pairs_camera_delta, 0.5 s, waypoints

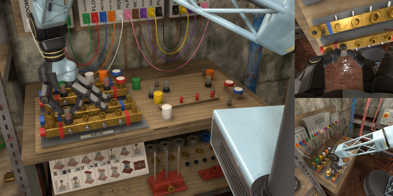R -260 36 1019, 7 87 48, 100 -8 -1, 15, tips 0 -21 175, 30 126 155, 0 18 177, -30 126 156. Camera 630, -2 -88 -48

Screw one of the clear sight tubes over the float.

position x=+2 y=+1 z=+0 rotation rx=+1.1 ry=+38.8 rz=+21.2 grip=-15 thumb thumb_x=+0 thumb_y=+20 thumb_z=-9 index index_x=+0 index_y=+2 index_z=-2 middle middle_x=+0 middle_y=-32 middle_z=-16 ring ring_x=+0 ring_y=+0 ring_z=+1
